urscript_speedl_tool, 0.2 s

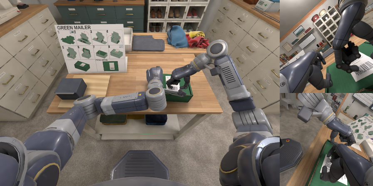R 193 444 348, -2 99 -17, -99 0 11, 19, tips 17 23 108, 17 71 110, 6 44 73, -10 41 65, -22 40 59. L 90 426 406, 5 84 54, -6 54 -84, 18, tips 17 -23 109, 17 -69 108, 6 -43 74, -10 -40 66, -21 -39 59. Base. Head 0 54. Camera 541, 0 81 58, 100 0 0

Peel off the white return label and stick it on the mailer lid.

speedl(in_tool([0.053, -0.134, -0.129, 0.00, 0.00, 0.00]), a=5) # right
rq_move(102) # right
set_thumb([-0.009, -0.134, 0.044]) # right
set_index([-0.003, 0.130, 0.039]) # right
set_middle([0.000, 0.000, 0.010]) # right
set_ring([0.000, -0.005, 0.007]) # right
set_little([0.004, -0.005, 0.007]) # right
speedl(in_tool([-0.131, -0.044, -0.131, -0.04, 0.00, 0.01]), a=5) # left
rq_move(139) # left
set_thumb([-0.005, 0.043, 0.063]) # left
set_index([-0.006, -0.075, 0.091]) # left
set_middle([0.000, 0.000, 0.000]) # left
set_ring([0.000, 0.000, 0.000]) # left
set_little([0.000, 0.000, 0.000]) # left
set_base([0.000, 0.000, 0.00])
set_head([0.00, 0.00])
